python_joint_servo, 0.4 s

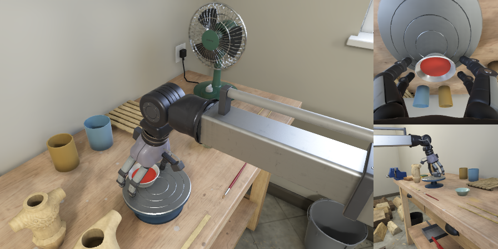R joints -44 177 215 0 -71 -90, 728 666 969, 23 22 -95, -70 71 0, 96, tips 18 -56 146, 18 56 147, -18 56 147, -18 -56 147. Torso joints 872. Camera 223 650 1463, 81 -15 -56, -18 -98 1
arm.servo_j([-0.776, 0.177, 0.215, 0.001, -1.247, -1.571])
arm.gripper.move(0.096)
arm.move_thumb(0.018, -0.056, 0.146)
arm.move_index(0.018, 0.056, 0.147)
arm.move_middle(-0.018, 0.056, 0.147)
arm.move_ring(-0.018, -0.056, 0.147)
torso.move(0.872)

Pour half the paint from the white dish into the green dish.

arm.gripper.move(0.068)
arm.move_thumb(0.018, -0.043, 0.146)
arm.move_index(0.018, 0.039, 0.147)
arm.move_middle(-0.018, 0.039, 0.147)
arm.move_ring(-0.018, -0.039, 0.147)
